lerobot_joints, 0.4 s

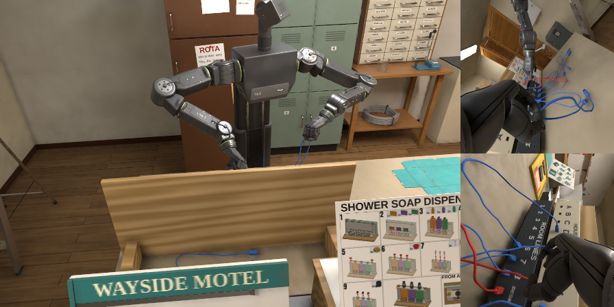R joints 99 76 -136 130 -5 -46 40, 470 -304 187, 56 -47 -68, 64 77 0, 16, tips 14 20 91, 14 59 92, 6 37 62, -8 34 56, -18 33 50. L joints 48 58 -64 128 79 -40 -33, 409 63 235, 27 -27 -92, -2 96 -28, 0, tips 14 -34 92, 16 -44 92, 5 -38 53, -9 -36 47, -18 -35 42. Torso joints 816. Base. Camera 1524 -653 1019, -80 25 -54, 32 95 -4
{"right_j1.pos": 99.0, "right_j2.pos": 76.0, "right_j3.pos": -136.0, "right_j4.pos": 130.3, "right_j5.pos": -5.3, "right_j6.pos": -46.0, "right_j7.pos": 39.6, "right_grip.pos": 20, "right_thumb_x.pos": 14.2, "right_thumb_y.pos": 19.5, "right_thumb_z.pos": 90.9, "right_index_x.pos": 13.9, "right_index_y.pos": 59.5, "right_index_z.pos": 91.5, "right_middle_x.pos": 5.6, "right_middle_y.pos": 37.0, "right_middle_z.pos": 62.1, "right_ring_x.pos": -8.5, "right_ring_y.pos": 33.5, "right_ring_z.pos": 55.6, "right_little_x.pos": -17.9, "right_little_y.pos": 32.8, "right_little_z.pos": 50.0, "left_j1.pos": 48.4, "left_j2.pos": 57.5, "left_j3.pos": -63.6, "left_j4.pos": 127.9, "left_j5.pos": 79.1, "left_j6.pos": -40.4, "left_j7.pos": -32.8, "left_grip.pos": 0, "left_thumb_x.pos": 14.1, "left_thumb_y.pos": -34.4, "left_thumb_z.pos": 91.6, "left_index_x.pos": 15.8, "left_index_y.pos": -44.0, "left_index_z.pos": 92.0, "left_middle_x.pos": 5.3, "left_middle_y.pos": -37.8, "left_middle_z.pos": 52.7, "left_ring_x.pos": -8.6, "left_ring_y.pos": -36.1, "left_ring_z.pos": 47.0, "left_little_x.pos": -18.3, "left_little_y.pos": -35.0, "left_little_z.pos": 42.5, "t1.pos": 815.7, "forward.pos": 0.0, "left.pos": 0.0, "turn_left.pos": 0.0}

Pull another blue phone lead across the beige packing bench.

{"right_j1.pos": 99.0, "right_j2.pos": 76.0, "right_j3.pos": -136.0, "right_j4.pos": 130.3, "right_j5.pos": -5.3, "right_j6.pos": -45.9, "right_j7.pos": 39.6, "right_grip.pos": 20, "right_thumb_x.pos": 14.2, "right_thumb_y.pos": 19.4, "right_thumb_z.pos": 90.9, "right_index_x.pos": 13.7, "right_index_y.pos": 59.5, "right_index_z.pos": 91.5, "right_middle_x.pos": 5.6, "right_middle_y.pos": 37.0, "right_middle_z.pos": 62.1, "right_ring_x.pos": -8.6, "right_ring_y.pos": 33.6, "right_ring_z.pos": 55.1, "right_little_x.pos": -17.7, "right_little_y.pos": 32.8, "right_little_z.pos": 50.1, "left_j1.pos": 53.3, "left_j2.pos": 43.6, "left_j3.pos": -55.4, "left_j4.pos": 136.4, "left_j5.pos": 49.1, "left_j6.pos": -58.5, "left_j7.pos": 20.3, "left_grip.pos": 0, "left_thumb_x.pos": 18.3, "left_thumb_y.pos": -55.9, "left_thumb_z.pos": 74.0, "left_index_x.pos": 20.7, "left_index_y.pos": -24.4, "left_index_z.pos": 75.6, "left_middle_x.pos": 5.3, "left_middle_y.pos": -37.8, "left_middle_z.pos": 52.9, "left_ring_x.pos": -9.1, "left_ring_y.pos": -35.7, "left_ring_z.pos": 46.9, "left_little_x.pos": -17.8, "left_little_y.pos": -34.2, "left_little_z.pos": 42.8, "t1.pos": 815.7, "forward.pos": 0.0, "left.pos": 0.0, "turn_left.pos": 0.0}
